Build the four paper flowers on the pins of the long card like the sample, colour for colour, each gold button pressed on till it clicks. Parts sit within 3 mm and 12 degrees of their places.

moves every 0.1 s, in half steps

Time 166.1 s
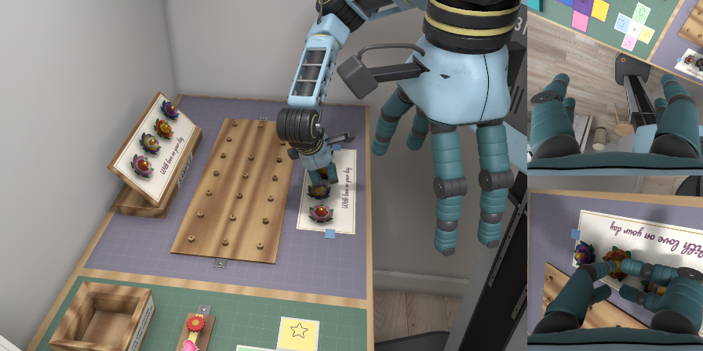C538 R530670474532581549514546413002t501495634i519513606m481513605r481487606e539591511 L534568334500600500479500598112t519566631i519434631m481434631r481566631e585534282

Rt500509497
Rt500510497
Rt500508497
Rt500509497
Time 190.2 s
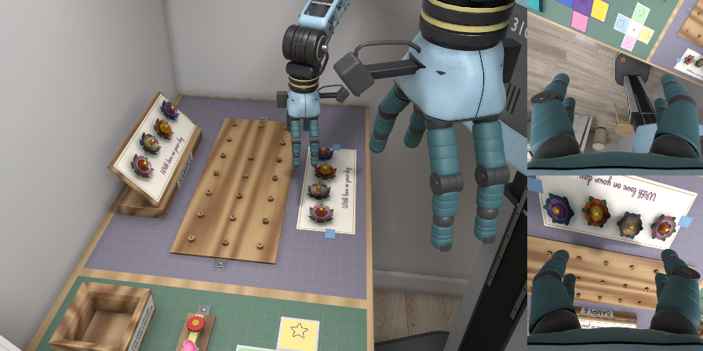C538 R516649467500600499506499400112t519434631i519566631m481566631r481434631e554564526 L534568335500600500479500598112t519566631i519434631m481434631r481566631e586534283

done
